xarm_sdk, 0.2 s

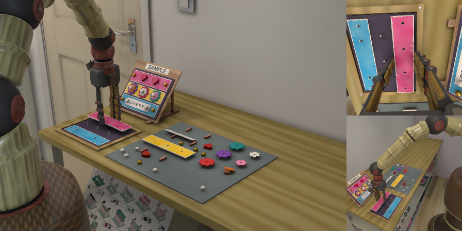R 378 637 37, 0 1 -100, 89 45 1, 46. Base. Camera 83 -966 716, 29 87 -39, 95 -32 -3
arm.set_servo_cartesian([378.1, 636.5, 37.2, 179.7, -0.4, 116.8])
arm.set_gripper_position(294)
base.move(0.0, 0.0, 0.0)

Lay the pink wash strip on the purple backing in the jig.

arm.set_servo_cartesian([378.5, 636.7, 36.0, 179.7, -0.4, 116.8])
arm.set_gripper_position(288)
base.move(-0.1, -0.1, 0.0)
